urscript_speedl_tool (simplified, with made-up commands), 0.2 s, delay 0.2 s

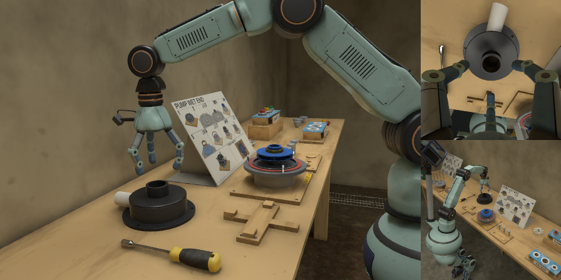R -146 235 763, 0 100 0, 63 0 77, 85, tips 0 -51 147, 44 25 146, -44 25 146. Base. Camera 372, -1 23 97, 100 4 0

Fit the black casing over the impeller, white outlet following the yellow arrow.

speedl(in_tool([0.000, 0.000, 0.000, 0.00, 0.00, 0.00]), a=5)
rq_move(101)
set_thumb([0.000, 0.000, 0.000])
set_index([0.000, 0.000, 0.000])
set_middle([0.000, 0.000, 0.000])
set_base([0.000, 0.000, 0.00])
